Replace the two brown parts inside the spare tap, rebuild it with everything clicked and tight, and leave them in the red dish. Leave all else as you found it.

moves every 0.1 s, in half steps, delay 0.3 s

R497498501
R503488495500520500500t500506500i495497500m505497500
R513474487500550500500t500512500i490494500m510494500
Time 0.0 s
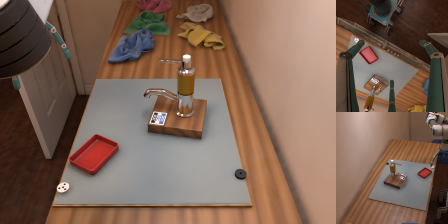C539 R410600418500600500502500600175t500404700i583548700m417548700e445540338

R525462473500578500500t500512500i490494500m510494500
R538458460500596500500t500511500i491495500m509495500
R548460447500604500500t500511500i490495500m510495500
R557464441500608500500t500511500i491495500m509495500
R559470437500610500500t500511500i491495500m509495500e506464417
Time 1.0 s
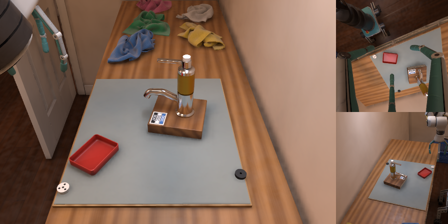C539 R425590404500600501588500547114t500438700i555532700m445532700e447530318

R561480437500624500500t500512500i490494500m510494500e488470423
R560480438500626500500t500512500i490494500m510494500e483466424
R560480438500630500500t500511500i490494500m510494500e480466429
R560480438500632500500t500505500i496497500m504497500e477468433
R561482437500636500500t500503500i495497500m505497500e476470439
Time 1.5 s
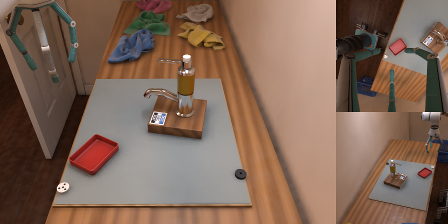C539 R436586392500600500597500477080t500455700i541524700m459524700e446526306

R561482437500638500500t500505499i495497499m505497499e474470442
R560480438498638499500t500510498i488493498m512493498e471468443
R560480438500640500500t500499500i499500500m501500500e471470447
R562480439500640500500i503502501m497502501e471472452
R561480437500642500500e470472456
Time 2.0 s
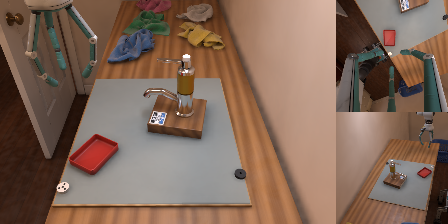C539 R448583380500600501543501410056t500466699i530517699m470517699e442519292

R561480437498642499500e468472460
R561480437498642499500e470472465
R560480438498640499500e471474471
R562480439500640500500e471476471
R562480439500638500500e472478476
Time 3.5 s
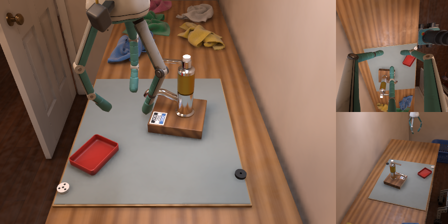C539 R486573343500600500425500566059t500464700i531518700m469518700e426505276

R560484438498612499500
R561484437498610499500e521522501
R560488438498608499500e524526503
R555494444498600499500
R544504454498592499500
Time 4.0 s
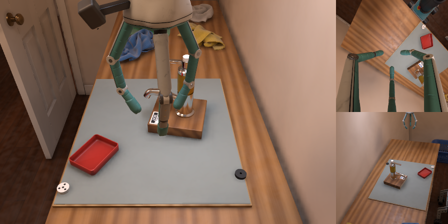C539 R498570330500600501492499600059t500464700i531518700m469518700e428507275

R529508471498570499500
hold
R505502496500520500500
hold
hold
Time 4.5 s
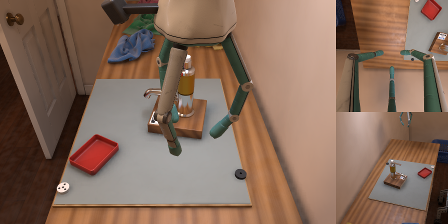C539 R508570320500600500551500586059t500464700i531518700m469518700e431511275

hold
hold
hold
hold
R495496504
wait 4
B500501500
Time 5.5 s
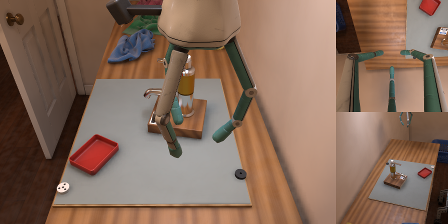C539 R508570320499600500556500583059t500464700i531518700m469518700e431511275

B500505500
R498496503 B501514500
B501524500
B501534500
B501543500
B502551500
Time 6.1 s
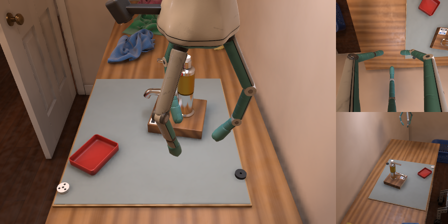C539 R509570322500600501556500583059t500464700i531518700m469518700e432511281

B502557499
R498498503 B502563499
B503567500
B503570500
B503572500
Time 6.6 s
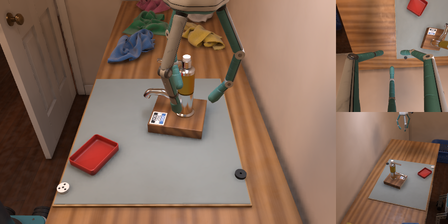C539 R510570345499600500556500583059t500464700i531518700m469518700e433510302

B502573500
B503572500
B503570500
B503566500
B502561500
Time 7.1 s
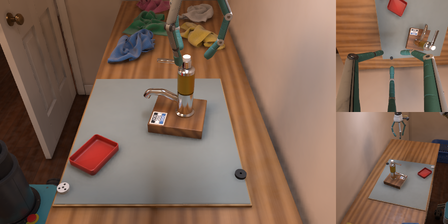C539 R511570381499600500556500583059t500464700i531518700m469518700e435511337

B502555500
B501549500
B501541500
B501532500
B501522500
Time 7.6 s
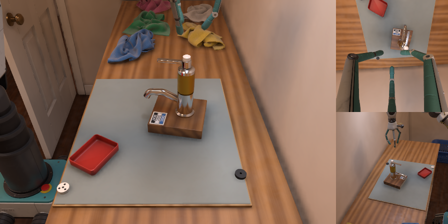C539 R513570417499600500556500583059t500464700i531518700m469518700e436511374

B501512500
hold
hold
hold
hold
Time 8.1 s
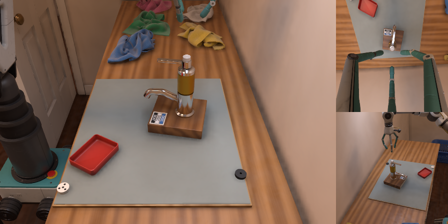C539 R514570431499600500556501583059t500464700i531518700m469518700e437511384

hold
hold
hold
hold
hold
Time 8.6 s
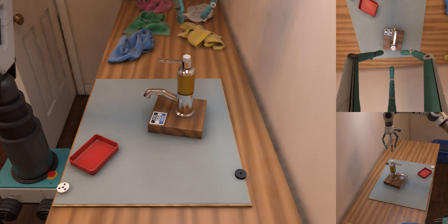C539 R514570429499600501556500583059t500464700i531518700m469518700e437511385

hold
R498502503
R501516503e517534491
R501538503499500502500e527562482
R502560501e535586472
R504574500e537596466
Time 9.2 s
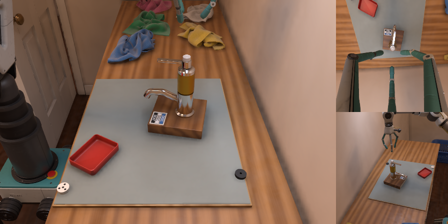C539 R514570430500600500556500583059t500464700i531518700m469518700e437511385

R500566500e533590468
R496560502e530586469
R496552502e527580474
R495548504e528584473
R493536503e529582475
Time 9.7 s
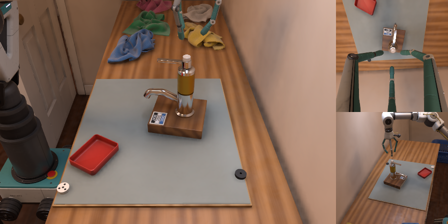C539 R515583429499600500556501583059t500464700i531518700m469518700e443527379

R492516502501500498500e525568478
R492502502
hold
hold
hold
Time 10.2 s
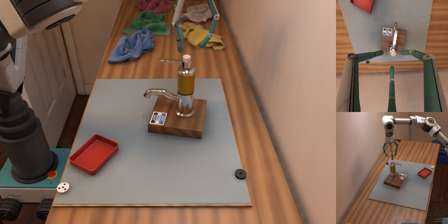C539 R514590429499600500556500583059t500464700i531518700m469518700e448541374

hold
hold
R497520505e502506497
R498546508e501506494
R499580509e502516485
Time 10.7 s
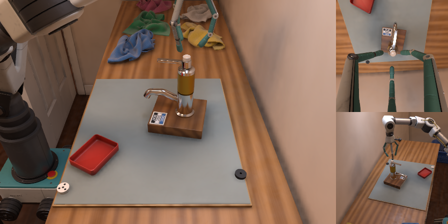C539 R514590429499600501556500583059t500464700i531518700m469518700e448541374

R499602509e510532480
R499618506
R497620505
R498606503
R496582502
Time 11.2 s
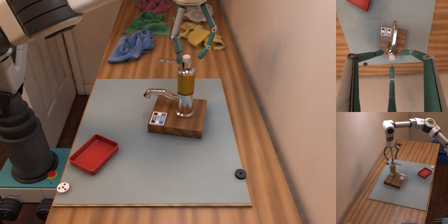C539 R514602430499600500556500583059t500464700i531518700m469518700e448542372

R496552502
hold
hold
hold
hold
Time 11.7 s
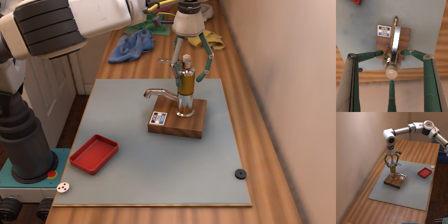C539 R514620431499600500556500583059t500464700i531518700m469518700e450550368

R499498502t500503500i497498500m503498500
Rt500505500i495497500m505497500
Rt500505500
R499498502500498500500t500501500i498499500m502499500
R499498502500496500500t500506499i492496498m508496498
R499498502500494500500t500513497i485491496m516491496
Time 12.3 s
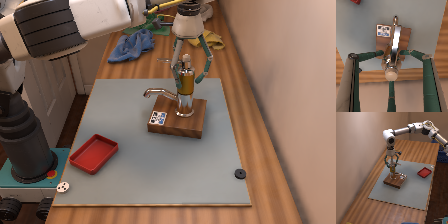C539 R514620431499600501556500583053t500467700i528516700m472516700e450551368

R498498503498492499500t500518495i479488493m522487493
R498498503498486499500t500516496i481488494m520488494
R498496503500474500500t500514496i483489494m518490494
R499496502500460500500t500513497i484489495m518491495
R499496502500438500500t500512497i486489495m518493495
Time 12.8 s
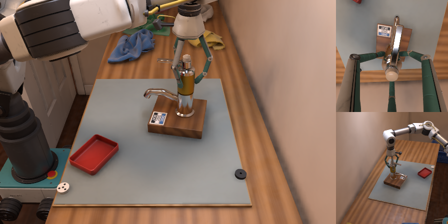C539 R514620431499600500553500585045t500471699i524515699m475514699e450551368

R499496502500416500500t500513497i487487495m519494495
R499496502500390500500i488484495m520497495
R498496503500370500500i490481495m521500495e505520496
R498496503501356498500t500512497m521501495
R496496502500350500500m518498495
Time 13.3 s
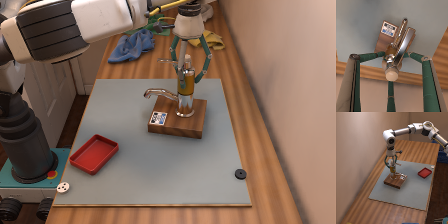C539 R514620431499600500521500598045t500471699i522519699m473510699e451553368

R495496501500348500500t500513497i482485495m516494496
R495496501500348500500t500515496i478484493m516492495e507520497
R496496500500348500500m517492495
R496496500500350500500i481485494m516493495
R498496499500350500500t500514497i481484494
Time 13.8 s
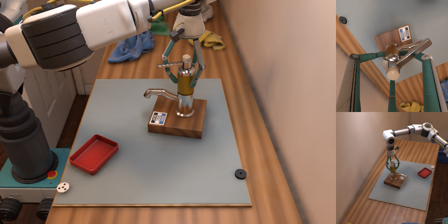C539 R515620431500600500441500580045t500471699i527515699m478515699e452556367

R498496499500350500500e507518500
R498496499501348498500
R500496500501348498500
R500496500501348498500
R500496500500348500500t500512497i483483494e506516501
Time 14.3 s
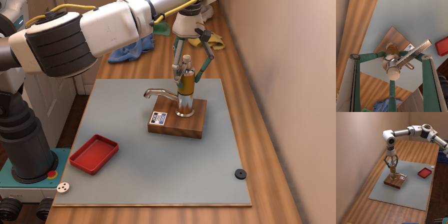C539 R514620431499600500401499483044t500472698i527516699m477515699e454560367

R502498501500348500500m516493495
R502496501500348500500i484484494
R502496501501348498500
R502496501503350499500i482483493e504510500
R503496502503350499500t500513497i481482493m518493495
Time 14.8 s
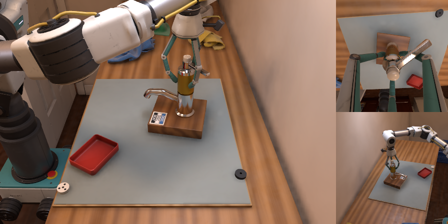C539 R514620431499600500453500412045t500472698i526516699m477515699e454562366

R502496504500348500500i480482493
R501496505501348498500t500515497m519493495
R501496505501348498500i481482493
R501496505501348498500i482482494m519494495
R500496507500348500500t500514496i483483494m518495495
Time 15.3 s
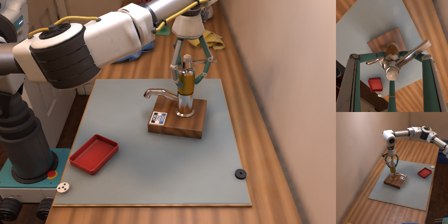C539 R514620430499600500549501413044t500471699i526515699m477514699e455564366

R500496507500348500500i483484494m516495496e503512502
R498496508500356500500
R498496508500392500500i481483493
Rt501515496i480482492m517494495
hold
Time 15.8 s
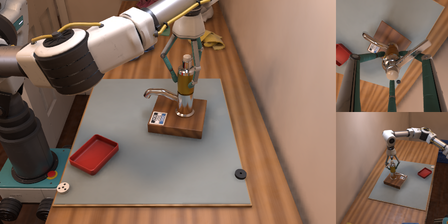C539 R514620430499600500600501505045t500470699i526515699m477514699e456567366

Ri481483493
hold
hold
R496496507500502500500t500512498i486487496m513496497
R496496507500508500500t500504499i495496499m504499499
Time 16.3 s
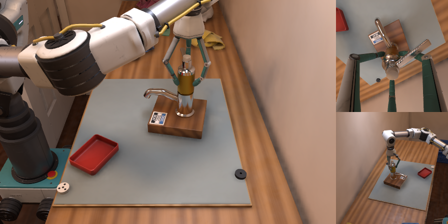C539 R515620430500600500591500541044t500471698i526515699m477514699e456567367

R496496507500522500500t500499500i501500500m499500500
R497498505500544500500t500499500i501501500m499501500
R497498505500578500500t500498500i502501500m499501500
R498498503500608500500t500498500i502501500m499500500e497492498
R497498501500632500500i502501500
R497498501500642500500t500500499
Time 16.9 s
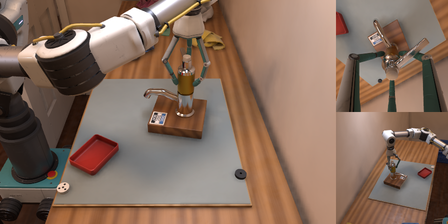C539 R514620431500600500594500533049t500468699i527515699m474516699e456567367

R497496501500646500500t500501500m500499499
R499498502500646500500
R499498502500648500500
R496498502498648499500m501499500e497488501
R496496502498648499500
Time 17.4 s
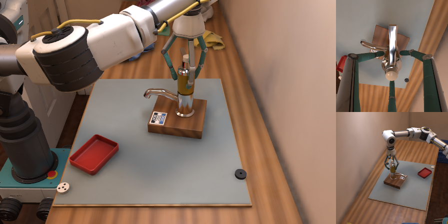C539 R514620431499600500589501454052t500467698i529517699m473516699e455565367

R496496502499648502500
R498496503500648500500m501500500
R499498502500648500500
R499498502498648499500e496490500
R499496502498648499500
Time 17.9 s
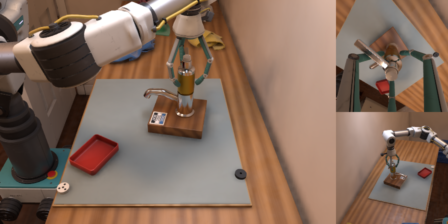C539 R514620431500600500511500401052t500468699i529517699m473516699e455563366

R497498501500648500500
R498498503500648500500
R499498502500648500500e498486503
R499498502499648502500
R496496502499648502500
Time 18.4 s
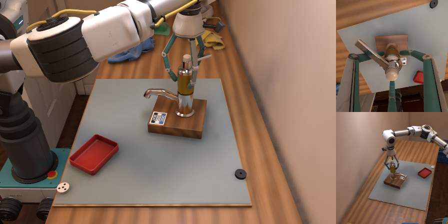C539 R514620431500600500417500444052t500468699i529517699m473517699e454560366

R496498502500648500500
R496498502498648499500
R499496502498646499500e497484505
R499496502499646502500
R499498502500648500500
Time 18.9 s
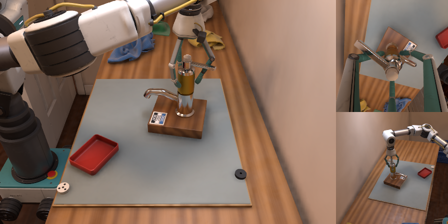C539 R514620431499600500404499529052t500468699i529517699m474516699e453558367

R496498502500648500500
R497498501498648499500e493482503
R496496502500648500500
R496498502500640500500
R499498502500604500500
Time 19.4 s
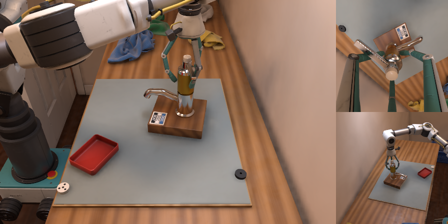C539 R514620431500600500471500596051t500468699i529517699m474516699e452555367

hold
R499498502500526500500
hold
hold
hold
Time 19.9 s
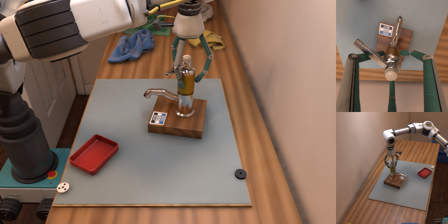C539 R514620431500600500550500587051t500468699i529517699m474516699e451551368

Rt500501501i498499501m501499501
R496496502500498500500t500503501i496498501m502498501
R496496502500494500500t500500501i499500500m500499500
R498498503500492500500t500507498i492495497m509494497
R499498502500486500500t500513496i484491495m517490495
R499498502500478500500t500516495i480489494m521488493
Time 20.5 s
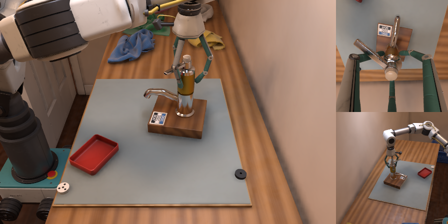C539 R514620431500600500552500585049t500469700i527515700m474516700e450551368

R499496502500454500500t500516496i481489494m521488494
R499496502500428500500
R499496502500396500500
R498496503500372500500e505516499
R499496502500358500500
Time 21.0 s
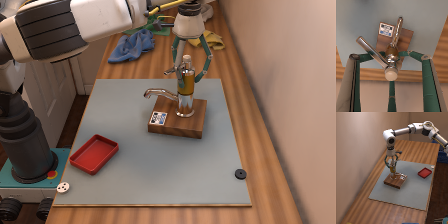C539 R514620431500600501542500591045t500471699i525515699m475515699e451552368

R498496503501350498500
R499496502501348498500
R499496502501346498500
R499496502501346498500
R498496503500346500500e505518499
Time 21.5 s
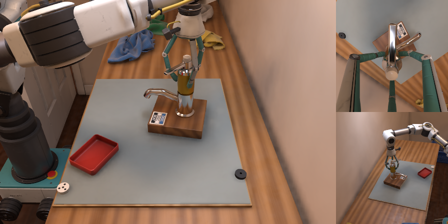C539 R514620431499600501455499589045t500471699i525514699m476515699e452556367

R498496503498346499500
R498496503499346497500t500514497m520486493
R498496503501346498500
R498496503500346500500
R498496503500346500500e508516502
